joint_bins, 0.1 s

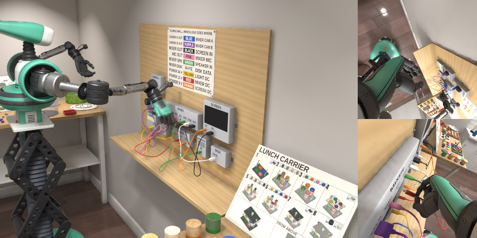R joints 81 57 -85 83 51 -89 127, 572 -423 203, 31 10 -95, -5 -99 -12, 0, tips 17 38 107, 20 52 108, 7 45 62, -10 43 55, -22 42 50. L joints -21 83 44 120 117 -75 134, 406 253 408, 35 -91 -21, -10 -25 96, 20, tips 15 -29 124, 21 -64 125, 4 -65 125, -12 -65 122, -28 -67 109. Torso joints 390. Base. Camera -301 -1935 737, 50 82 -28, 85 -52 1

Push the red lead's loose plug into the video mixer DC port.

128 126 128 125 128 127 129 0 128 128 128 128 128 128 128 128 128 128 128 128 128 128 128 128 128 128 128 128 128 128 54 128 128 128 128 128 128 128 128 128 128 128 128 128 128 128 128 128 128 128
